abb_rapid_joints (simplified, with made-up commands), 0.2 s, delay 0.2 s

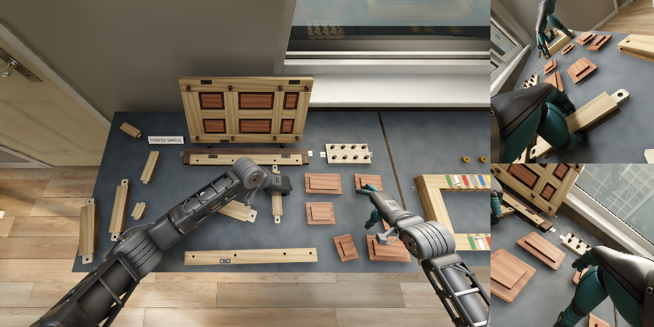R joints -48 43 19 129 32 -47 19, 331 -397 81, 0 1 -100, 100 0 0, 96, tips 15 -12 123, 23 106 124, 6 106 125, -10 40 66. L joints 25 8 -57 83 49 -60 -43, 400 -116 18, 2 -2 -100, 0 100 -2, 29, tips 16 -24 124, 23 -68 125, 7 -68 125, -10 -42 56. Torso joints 427. Base. Head 0 69. Camera 216 0 786, 36 0 -93, 0 -100 0
T_ROB_R: MoveAbsJ [-48.4,42.7,19.1,128.6,32.1,-46.6,18.6], v10, fine, tool0;
T_ROB_R: g_MoveTo 96.0;
T_ROB_R: Set_thumb [15.0,-12.3,123.0];
T_ROB_R: Set_index [23.3,105.5,124.3];
T_ROB_R: Set_middle [6.1,106.3,125.3];
T_ROB_R: Set_ring [-10.1,39.9,66.2];
T_ROB_L: MoveAbsJ [25.0,8.1,-56.8,83.1,49.2,-60.2,-42.9], v10, fine, tool0;
T_ROB_L: g_MoveTo 29.0;
T_ROB_L: Set_thumb [15.8,-24.1,124.0];
T_ROB_L: Set_index [23.4,-68.1,125.0];
T_ROB_L: Set_middle [6.7,-68.1,124.8];
T_ROB_L: Set_ring [-10.0,-42.0,56.1];
Set_torso [427.4];
Set_base [0.0,0.0,0.0];
Set_head [0.0,68.7];

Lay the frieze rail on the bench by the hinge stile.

T_ROB_R: MoveAbsJ [-48.5,42.6,19.2,128.7,32.0,-46.6,18.5], v10, fine, tool0;
T_ROB_R: Set_thumb [14.9,-12.0,123.1];
T_ROB_R: Set_index [22.6,105.6,124.3];
T_ROB_R: Set_middle [5.4,106.3,125.3];
T_ROB_R: Set_ring [-10.1,39.5,66.8];
T_ROB_L: MoveAbsJ [22.2,9.9,-58.0,88.0,46.5,-60.3,-39.9], v150, fine, tool0;
T_ROB_L: g_MoveTo 43.9;
T_ROB_L: Set_thumb [14.7,-18.0,123.5];
T_ROB_L: Set_index [23.9,-75.6,125.0];
T_ROB_L: Set_middle [6.7,-75.7,124.8];
T_ROB_L: Set_ring [-10.0,-41.6,64.0];
Set_base [0.0,-0.2,0.0];
